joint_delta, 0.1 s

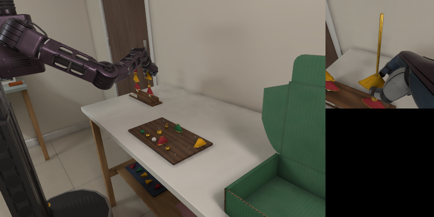R joints 51 19 -49 76 52 -52 45, 616 21 161, -6 57 -82, 100 9 -1, 7, tips 13 26 104, 13 52 105, 6 38 52, -8 36 47, -18 35 43. Torso joints 711. Base. Camera 110 -1112 458, 42 83 -38, 87 -48 -9

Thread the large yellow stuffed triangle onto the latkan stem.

R477489496463497541472493t501512496i502488496r500500500l500500500 B500500500
